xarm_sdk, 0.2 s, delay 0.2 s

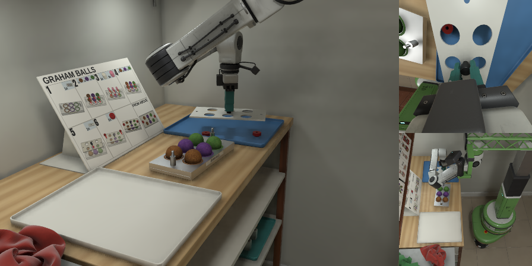R 571 -271 103, 0 0 -100, 42 -91 0, 23. Base. Camera 128 958 448, 39 -86 -32, -91 -41 -1
arm.set_servo_cartesian([571.4, -271.3, 102.9, 179.9, -0.2, 24.8])
arm.set_gripper_position(208)
base.move(0.0, 0.0, 0.0)

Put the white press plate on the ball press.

arm.set_servo_cartesian([574.0, -215.7, 112.2, 179.9, -0.1, 42.9])
arm.set_gripper_position(0)
base.move(0.1, 0.0, 0.0)
